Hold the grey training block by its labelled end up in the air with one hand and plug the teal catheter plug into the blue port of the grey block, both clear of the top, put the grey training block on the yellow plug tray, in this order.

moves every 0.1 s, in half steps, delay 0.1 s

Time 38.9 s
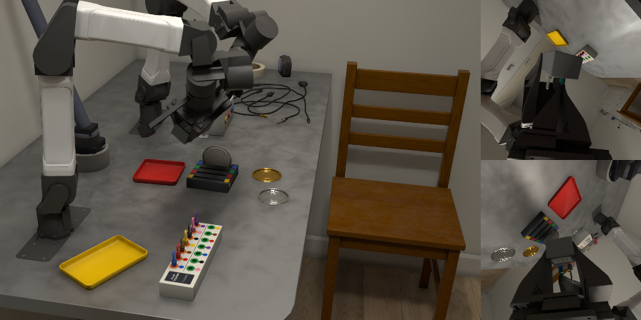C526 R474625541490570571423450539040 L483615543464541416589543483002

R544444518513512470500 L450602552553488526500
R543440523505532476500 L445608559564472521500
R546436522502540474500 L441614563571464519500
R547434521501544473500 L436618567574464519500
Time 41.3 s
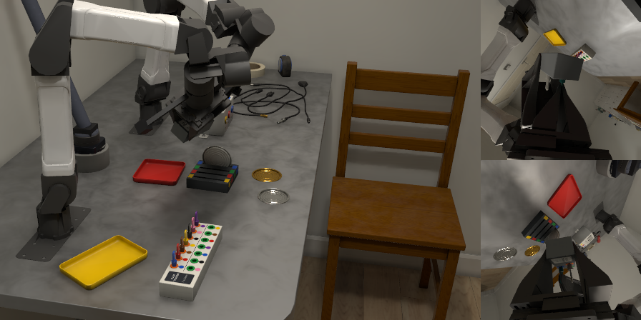C526 R474625542493572569425450544040 L483614543470543415591540487002

R477518497492502514500 L514448488484496488500
R478516499 L510452487
R488508499495500506500 L502472494492498494500
R496502499499500502500 L496492502498498499500
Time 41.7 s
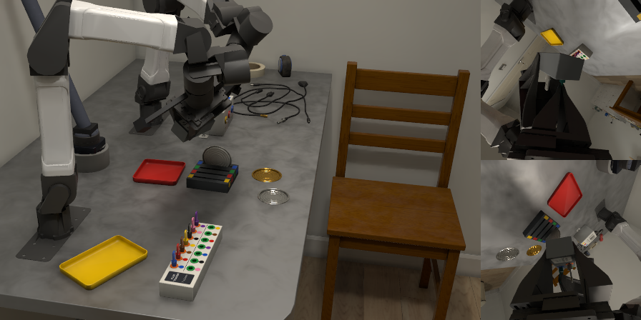C526 R474625542493572569426450545040 L484614543471544415591540490002

R497500500 L496496505500498500500
R497500500499500502500 L496496505
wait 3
L498496503500498500514
hold
hold
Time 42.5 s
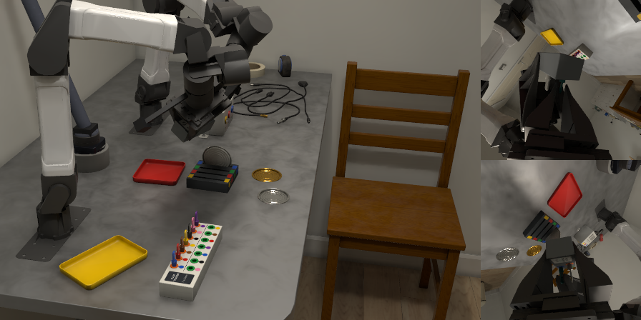C526 R474625542493572569426450545040 L484614543472543415591540490016

hold
L498494503
L501480511497500498500
L507462520495500496500
L510452533495502496500
L523448543497500498500
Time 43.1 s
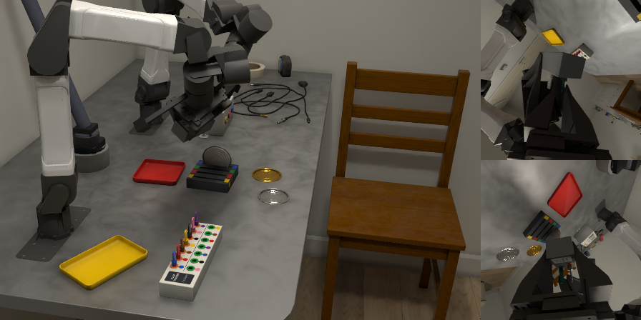C526 R474625542493572569426450545040 L484613544471543414591539489016

R498498496500500497500 L545466550501492498500
R497498490499500494500 L565488553510482500505
R485500471497504488500 L579506555515472504500
R473500447495508484500 L587518557518466506505
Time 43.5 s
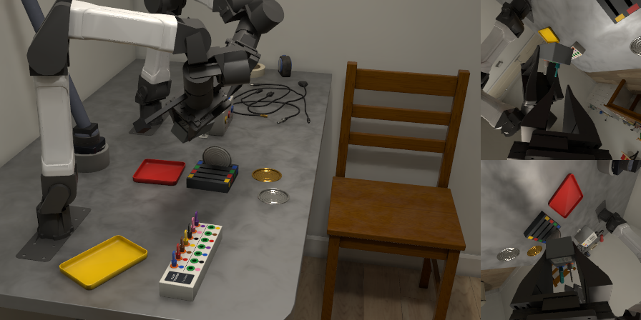C526 R474625541494573568426451546040 L490610551475546415591540494021

R458502423491514478500 L591532559521462506500
R450508411490516477500 L588540563522462507505
R444514409489514479500 L575536557520468507500
R444520409487514480500 L561526549515474507500
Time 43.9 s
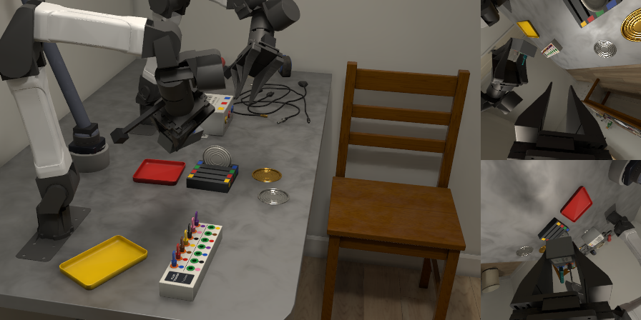C526 R467627528508576564425462554040 L505614563492555417589542519031

R445524407486514482500 L538514532
R444528402486514482500
R441530402485514483500
R442532405484512485500
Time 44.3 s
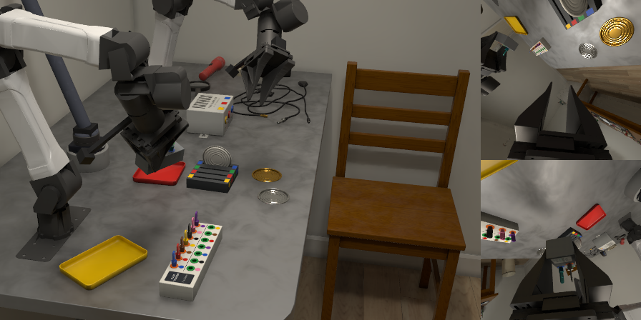C526 R459631512521580556427475563040 L510616567497558419586543527031

R443534411484512488500
R446538413484512488500
R445546410486510492500
R442554408486510492500
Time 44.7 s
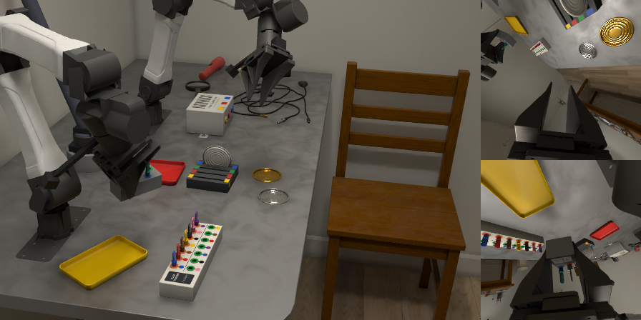C526 R450637496532583546431487571040 L511616567497558419586543527031

R443558411486510495500
R444558419488510496500
R454556435490508497500
R465552450490506497500
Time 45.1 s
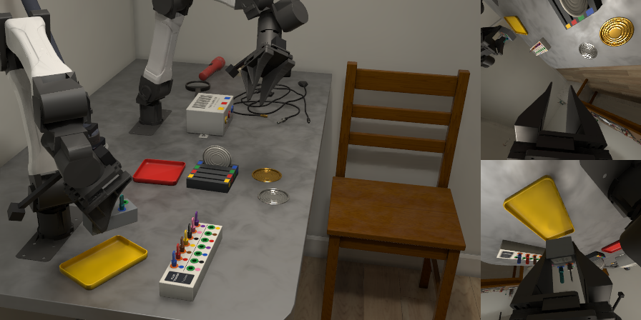C526 R441647481537585537435496576040 L511616567497558419586543527031

R479536471
R490520487
hold
hold
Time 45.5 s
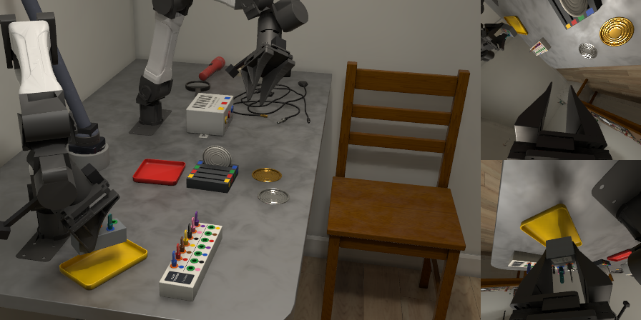C526 R438652476539586532437500577040 L511616567497558419586543527031

R508514503502498497500
R515524504505496494500
R522538507507494490500
R525544507509492489500
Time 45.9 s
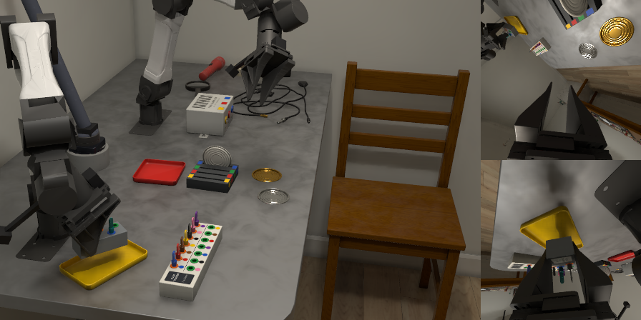C526 R439654475540586533436500577040 L511616567497558419586543527031

R520544507
R514538505506496492500
R508528503
R505520504
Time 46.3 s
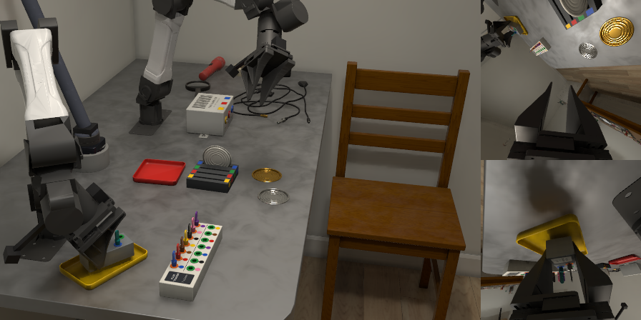C526 R441661476542583537434500575040 L511616567497558419586543527031

hold
R504510505502500497500
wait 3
R504510505502500497513
hold
hold
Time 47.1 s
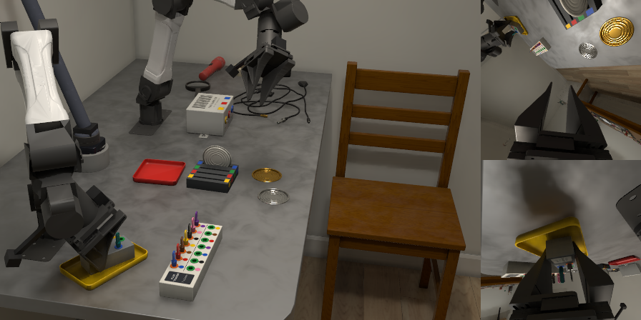C526 R442662476542583537433500575052 L511616567497558419586543527031

R502510504
R502506504
R503482500498500499500
R504452498497500498503
R505420494
R503398490495500496505
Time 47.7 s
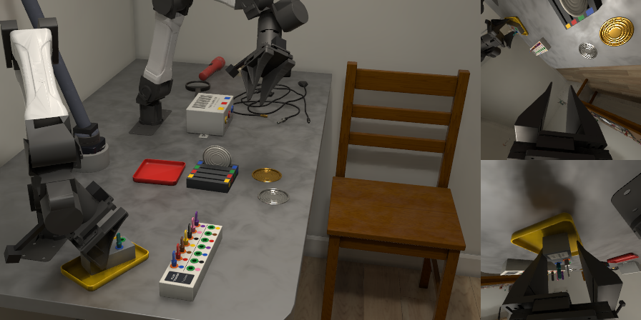C526 R441658476542583538433500575055 L511616567497558419586543527031

R503404492
R500420497
R498448499498500499500
hold
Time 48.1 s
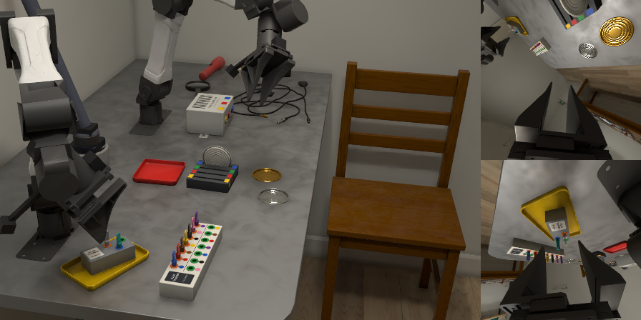C526 R442644475542583537433501575060 L511616567497558419586543527031

R500486497
hold
hold
hold
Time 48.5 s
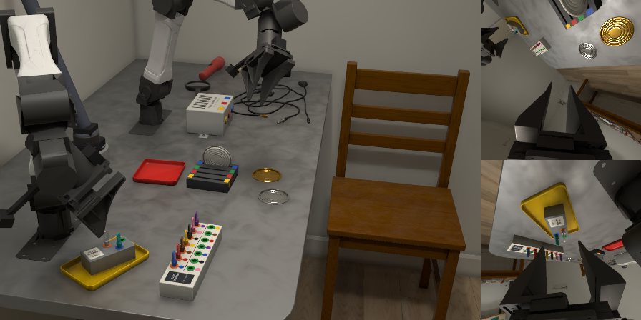C526 R441642476542583537433501575060 L511616567497558419586543527031

hold
hold
hold
hold
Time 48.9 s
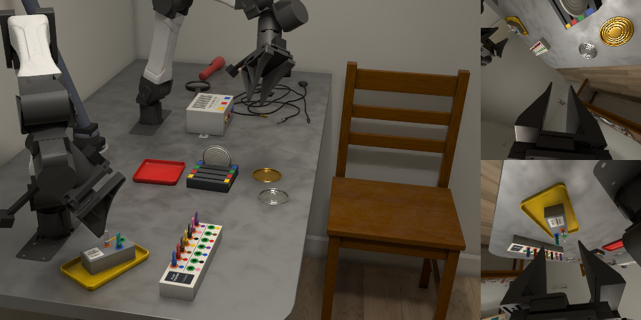C526 R441642476542583537433501575060 L511616567497558419586543527031

hold
